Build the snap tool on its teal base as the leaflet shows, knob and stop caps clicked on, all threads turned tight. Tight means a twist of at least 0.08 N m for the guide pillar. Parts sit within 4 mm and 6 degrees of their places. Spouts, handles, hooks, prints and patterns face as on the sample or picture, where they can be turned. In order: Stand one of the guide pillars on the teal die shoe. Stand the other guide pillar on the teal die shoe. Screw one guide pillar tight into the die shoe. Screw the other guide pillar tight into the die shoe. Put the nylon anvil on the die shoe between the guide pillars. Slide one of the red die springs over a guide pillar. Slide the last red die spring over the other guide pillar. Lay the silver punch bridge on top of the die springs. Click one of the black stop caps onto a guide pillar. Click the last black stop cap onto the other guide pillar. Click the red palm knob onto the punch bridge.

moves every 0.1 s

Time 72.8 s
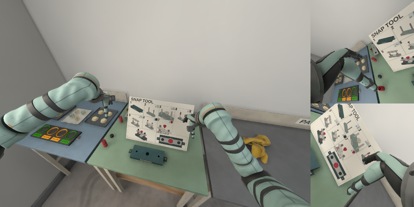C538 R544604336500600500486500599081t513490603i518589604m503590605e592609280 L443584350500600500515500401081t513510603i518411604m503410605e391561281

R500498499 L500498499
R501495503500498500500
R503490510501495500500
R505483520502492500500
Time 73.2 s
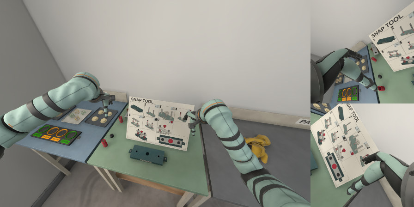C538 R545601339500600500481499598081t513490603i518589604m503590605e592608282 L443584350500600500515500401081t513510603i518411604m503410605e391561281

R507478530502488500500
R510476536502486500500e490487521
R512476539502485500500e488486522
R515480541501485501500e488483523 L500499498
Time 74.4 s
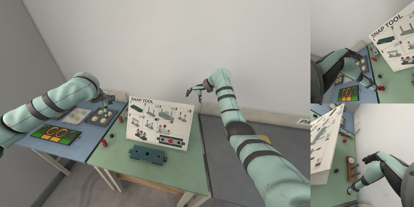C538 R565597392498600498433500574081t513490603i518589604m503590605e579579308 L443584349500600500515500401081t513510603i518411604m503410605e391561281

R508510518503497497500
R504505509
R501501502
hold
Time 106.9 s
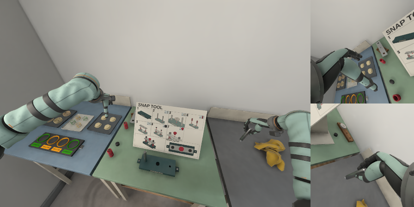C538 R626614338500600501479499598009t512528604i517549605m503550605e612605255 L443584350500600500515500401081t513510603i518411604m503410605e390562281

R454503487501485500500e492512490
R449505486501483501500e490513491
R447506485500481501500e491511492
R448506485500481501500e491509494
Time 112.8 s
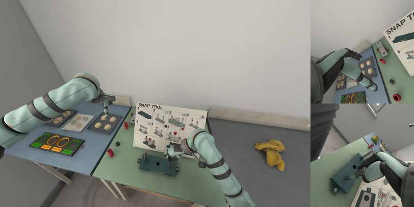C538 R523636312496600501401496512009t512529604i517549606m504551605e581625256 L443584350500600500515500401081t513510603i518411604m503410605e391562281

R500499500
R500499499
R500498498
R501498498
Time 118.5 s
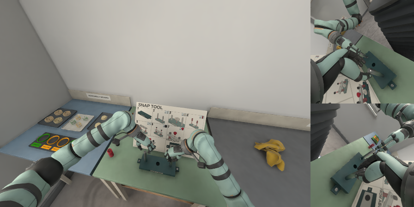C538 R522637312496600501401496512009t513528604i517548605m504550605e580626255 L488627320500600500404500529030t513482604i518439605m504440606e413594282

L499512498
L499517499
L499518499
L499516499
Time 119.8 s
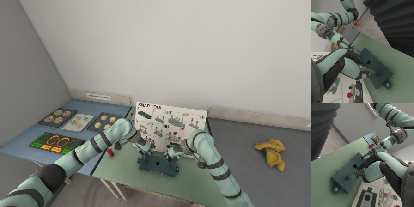C538 R522637312496600501401496512009t513528604i517548605m504550605e580626255 L488637319500600500404500529019t513477604i518445605m504444605e415599279

Lt500497500i500505500m500505500
Lt500497500i500504500m500505500
Lt500499500i500501500m500501500
Lt500496499i500503499m500501499
Lt501492498i499505498m500502499
Lt500494499i499504499
Lt500494498i500504499m500502499
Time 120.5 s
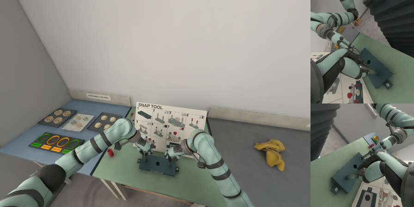C538 R523637312496600501401496512009t513528604i517548605m504550605e580626255 L488637319500600500404500529010t513473604i518450605m503450605e415599279

Lt500494498
Lt501492498i500506498m500504499
hold
L499498499501501500500t501491498i499507498
R499499501500505498500 L499498499501505500500
R499499502499510496500 L499498499500511500500t500491497
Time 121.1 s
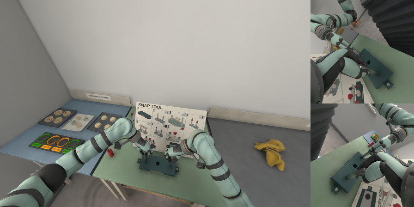C538 R522637312498600500401498517009t513528604i517549605m504550605e579626255 L488637319500600500406500534009t513472604i518450605m503451605e415599280

R499499501499517497500 L499498499500524500500
R499499501500524499500e486508481 L499499499500535500500
R500499501501526500500 L499499499500540500500t501490497
R500499500500527500500 L500498499500541500500t501489496i500507497m501504498
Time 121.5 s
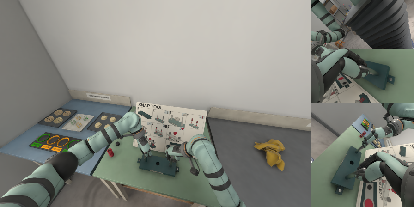C538 R522637312499600500413499549009t514527604i517549605m504549605e575628249 L488637319501600500436500577009t513472604i518451605m503451605e423593287

R500499500500527499500e492504484 L500498500500541501500
R500499500500524499500t500509498i500495498m500498500e495502488 L500498499500538501500t501491497i500505498
R500499500501514500500t500503500i500498500m500499500 L500498499500522500500t500497500i499501500m500501500
R500499500501500500500t500499500i500501500m500501500 L500498499500502500500t499500500i499499500m499499500
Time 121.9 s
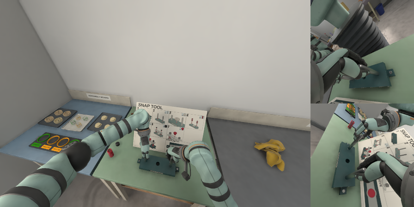C538 R522637312500600500429499571010t514526604i518549606m504550605e571630243 L488637320501600499474501597010t513474605i518451605m504451605e434587292

R500500500500477500500i500501500m500502500 L499498498501477501500t499501500i500499500m499498500
R500500500500457500500t500499500i500502500m500502500e531488536 L499499499501456501500t500501500i500498500m500497500e468521484
R500499500500448500500t500498500i500503500m500503500e529484544 L500499500500448500500t500502499i500497500m500497500
R500499500500446500500 L499499499500446499500t500503500i500496500m500496500
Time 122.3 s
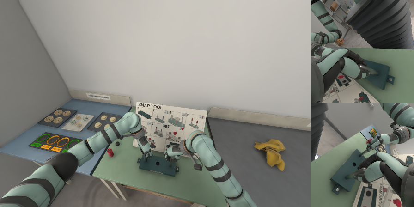C538 R522637312500600501401500514015t514524604i518551606m504552605e582625255 L488637319499600500421499561015t512476604i518448605m503447605e423594286

R501498499500446500500t500498499e514477548 L499498499500446499500t500501500
R501498499499446500500m500501500 L499498499500446499500i500497500m500497500
R500498499499446500500t499500500i500503500m500502500e499474549 L499499498500447500500e478520471
R500498500500446500500t499502501i500497500m500498500 L499499498500447500500t500497500i500502500m500503500
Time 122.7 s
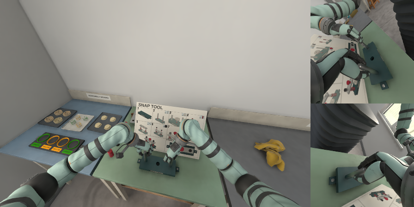C538 R522637312500600500422500437018t514523604i518553605m504554605e586615276 L488637319499600499401499484019t512476604i518445605m503444605e410602274

R500498500500446500500t499504501m500495500 L500499499501447499500t500495500i500504500m500505500e496521475
R500498500500451500500t499505500e493465543 L500499499501451499500t500495500i500504500m500505500
R501498499500471500500t500505500 L500498499501470500500t500498500i500501500m500500499
R501498499499496500500t500504499i500496499m500500499e503490508 L500498499500495500500t501496499i500503499m500500499
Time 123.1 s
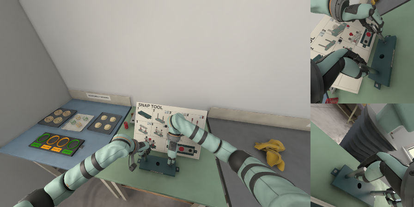C538 R522637312500600500468500405012t513526605i518551606m504549605e584602293 L488637319500600500425500434012t512472605i518447606m503448605e411610265

R500498499500523500500t501508497i499492497m500500499 L500499499500522500500t501492497i499506498m500501499
R500499499500544500500 L500499499500543501500t501496499i500503499m500501500e493479519
R500499499500552500500t501504498i500496498m500501500 L500499499500552500500t500496499i500504499
R500498499500553500500t502506498i500496498e515524458 L500498500500554499500t499496498i500505498m501501499e510479528
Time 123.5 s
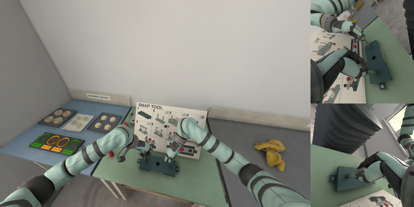C538 R522638312500600500417500444011t512526604i518550605m504550604e590608282 L488637319499600500400499491010t514471604i518448605m503448605e409603272

R500498499501553500500t502507498i500495498m499500500 L499498500500555500500t499494497m501502499
R500498499501554500500t503508498i499494499m500499500e506523456 L500498499500555500500t499493497
R499498499500553501500t503509498 L500498499499554500500t499492498i499504499m500503499
R499498498500553501500t503510497i499492497m500498499e491521458 L500497499499554500500i500504499
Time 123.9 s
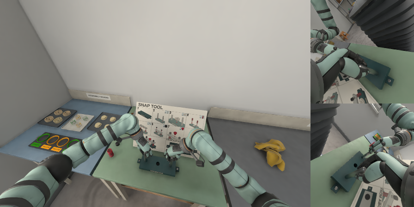C538 R522637312500600499402500522010t512527604i518550606m504549604e593617263 L488637319499600500426500567009t513471604i517449604m504448604e419594285

R499498498501553500500t503511497e480522459 L500497499500554499500i500504499
R499498498501550500500t502509498i500494498m500499500 L501497498500551499500t500493498
R499498498501530500500t501503500i500498500m500501501 L501497498500531500500t500497499i500501500m500501500
R499498498500505499500t500499500i500501501 L501498498500506500500t500500499i500498500m500499500
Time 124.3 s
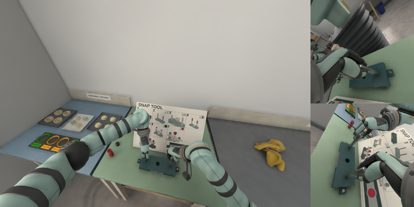C538 R523637312499600500429499571011t511526604i518551606m503549604e585625249 L488637319500600500473500596010t514472604i518450604m503449604e433586292

R498498499500477499500t500498500i500501500m500502500e512491517 L500498498500478500500t499500499i500497500m500498500
R498499499500456499500t501498500i500502500m500503500 L500498498500457500500t499501499i500497500m500497500
R499499499500448500500t500497500i500502500m500504500e521478539 L499499499500449500500i500499500e464523478
R500498499500446500500i500502500 L499499499500447500500t500499500
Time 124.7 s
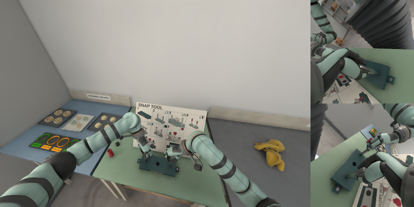C538 R522638312500600500401500515016t512523604i518553606m503552604e593619260 L488637319499600500421499561015t514474603i518447604m503446604e422592286

R500498499500446500500i500504499m500502500e503479545 L499499499500446500500
R500498499499446500500t501500500m500502500 L499499499500447499500
R499498499499445500500i500502500m500502501e488478545 L499499499500447499500t500501500i500499500e477518472
R500498499499446500500t501503500i500497500m500499501 L499498499500447500500t499500501i500500501m500501501
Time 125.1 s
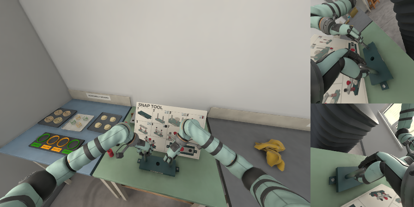C538 R522637312500600500422500437020t512523604i518556605m503555605e592609280 L488637319499600499401499484015t514474604i518446605m503446605e409601275

R500498499500446500500t500505500i500496500m500496500 L500499498501447500500t499497501i500497501m500504501e495520476
R500498500500450500500t500505500i500495500m500495500 L500499498501451500500
R500498500500471500500t500502500i500496500m500496500 L500498499501470499500t500498500i500502500m500501500
R500498499500496500500t500503499i500499499m500500499 L500499500500494500500t500496498i500506499m500501499
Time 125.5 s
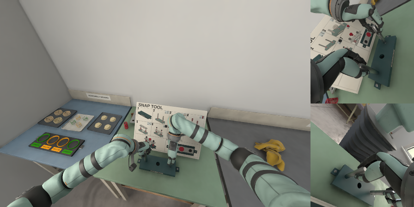C538 R523637312499600500468500405012t513526605i518552606m503550605e586600294 L488637319501600500425500434012t513472605i518446605m503448606e409608266

R500499498500523500500t501507498i499496498m500500499e507513485 L500499499500522501500t501491497i499508498m500502498
R500499499500544500500t501509497i499495498m500499499 L500499499500544501500t500495498i499504499m500501499e494480518
R500499499500552500500t501510497i499495498 L500499499500553500500t500495498
R500499498500554500500t502510497i500494498e516523459 L500498499500554499500t500494498i500505498m500501499
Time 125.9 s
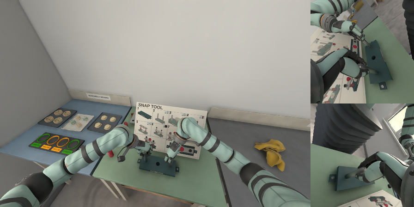C538 R522637312500600500418500443010t511528604i517551605m503549604e591607283 L488637319499600500400499492010t513471604i517447605m503449605e407601273

R500499498500554500500t503511497i500493498m500498500 L499498499500554499500t500493497e521483527
R499498498500554500500e506522456 L500498499500554500500t500492497i500506498m500502499
R499498498500554500500 L500498499500554500500t501491497
R499499498501554501500e492522458 L500497498500554500500
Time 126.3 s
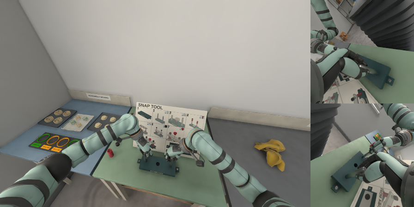C538 R523637312501600499402501521009t511528604i518550605m503548604e594616264 L488637319500600500426500568009t513471604i518449604m503449604e419593285

R499498498501554501500e481524459 L500497498500554500500
R499498498501551500500t503508498i499495499 L500497498500549501500t500493498i500503499
R498498498501531500500t501503500i500498500 L501497499500529501500t499497499i500501500m500501500
R498498498501506500500t500499500i500501500m500501500 L500498498500505501500t499500500i500498500m500499500
